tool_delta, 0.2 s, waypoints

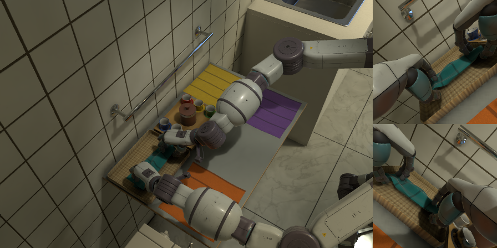R -100 1242 857, -26 96 13, -88 -30 37, 30, tips 21 32 153, 30 83 155, 6 83 155. L -196 1245 715, -22 96 19, 67 29 -68, 30, tips 21 -33 153, 30 -83 155, 6 -83 155. Base. Camera 1278, -2 78 63, 100 2 0

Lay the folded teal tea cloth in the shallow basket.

R500500500500500500501t500499500i500500500m500500500 L500501500499500500501t500500500i500499500m500500500 B500500500
